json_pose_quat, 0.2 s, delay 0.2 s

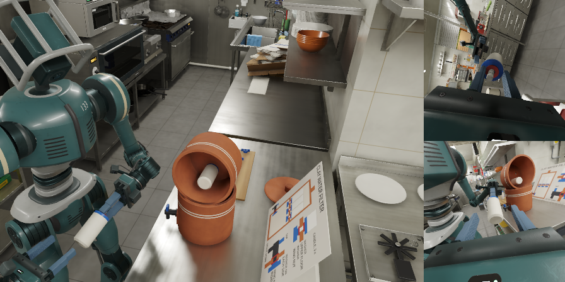R 288 -214 206, 0 100 5, 100 0 0, 72. L 278 -47 190, -2 -97 -25, -14 25 -96, 36. Base. Camera 923 -566 919, -42 75 -51, 86 51 4
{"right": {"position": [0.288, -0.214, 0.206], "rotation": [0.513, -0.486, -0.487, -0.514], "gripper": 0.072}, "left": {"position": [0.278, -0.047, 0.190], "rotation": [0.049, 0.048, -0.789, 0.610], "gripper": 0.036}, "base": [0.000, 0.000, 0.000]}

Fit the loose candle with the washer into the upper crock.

{"left": {"position": [0.288, -0.089, 0.203], "rotation": [0.004, 0.003, -0.733, 0.680], "gripper": 0.000}}
